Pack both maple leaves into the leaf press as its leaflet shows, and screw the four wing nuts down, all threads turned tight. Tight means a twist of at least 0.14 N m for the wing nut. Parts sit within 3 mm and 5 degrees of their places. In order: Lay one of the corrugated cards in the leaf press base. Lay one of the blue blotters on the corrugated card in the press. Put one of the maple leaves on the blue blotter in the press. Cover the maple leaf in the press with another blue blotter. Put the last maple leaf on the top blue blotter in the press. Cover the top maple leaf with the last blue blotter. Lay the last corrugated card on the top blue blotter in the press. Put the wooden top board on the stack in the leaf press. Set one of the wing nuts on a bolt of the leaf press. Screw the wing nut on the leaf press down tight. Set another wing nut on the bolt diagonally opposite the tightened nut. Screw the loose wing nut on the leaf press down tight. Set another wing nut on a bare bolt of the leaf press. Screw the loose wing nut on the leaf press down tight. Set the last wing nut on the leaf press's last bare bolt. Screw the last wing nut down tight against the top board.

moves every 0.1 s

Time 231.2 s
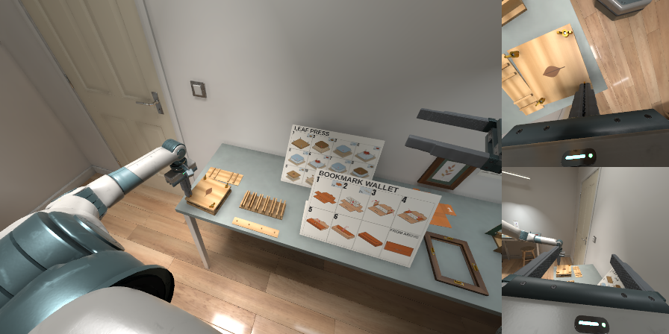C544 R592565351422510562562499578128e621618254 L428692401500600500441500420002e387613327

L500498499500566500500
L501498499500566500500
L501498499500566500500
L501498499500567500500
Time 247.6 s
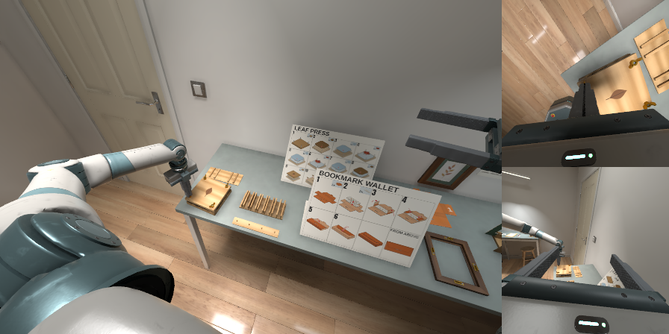C544 R592565351422510562562499578128e621618254 L428693401500600500577500563002e383596335

L501499499500567500500
L501499499500566500500
L501499498500563499500
L500499498500544499500
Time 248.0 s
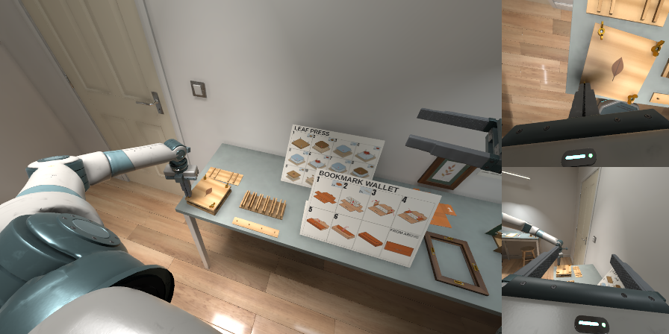C544 R592565351422510562562499578128e621618254 L428693401500600500600500497002e383594336

hold
L500499499500507500500
hold
hold
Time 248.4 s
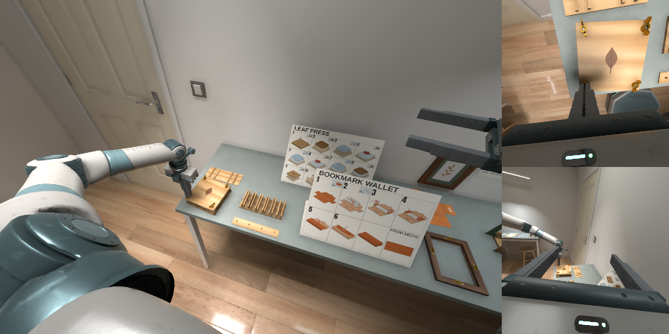C544 R592565351422510562562499578128e621618254 L428693401500600500595500468002e382593336

L501499499500500500538
hold
hold
hold
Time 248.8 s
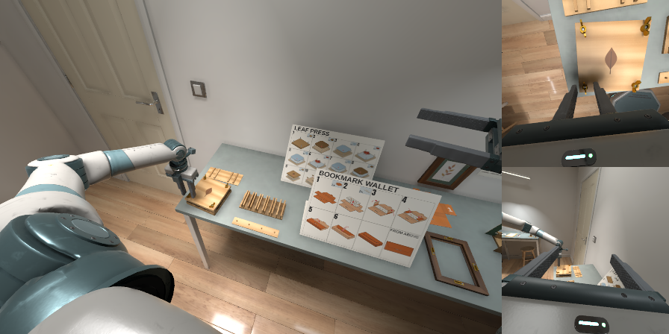C544 R592565351422510562562499578128e621618254 L428693401500600500595500468040e383593336

L499498498500496500500
L499498498500477500500
L500498498500455500500
L500498499500440500500
